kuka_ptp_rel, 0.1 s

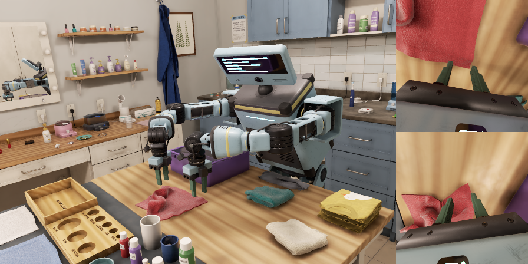R joints 122 28 -97 72 -86 86 -69, 620 -189 50, -1 0 -100, -92 -38 1, 42. L joints 120 8 -93 68 91 -87 -33, 589 22 51, 0 0 -100, -100 4 0, 42. Torso joints 363. Base. Camera 1298 904 619, -61 -74 -27, -76 65 -7

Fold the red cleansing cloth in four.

R: PTP_REL {A1 -0.51, A2 -0.14, A3 -0.21, A4 0.04, A5 -0.46, A6 -0.37, A7 -3.04}
L: PTP_REL {A1 -0.65, A2 -0.03, A3 -0.17, A4 0.02, A5 -0.49, A6 0.50, A7 0.09}
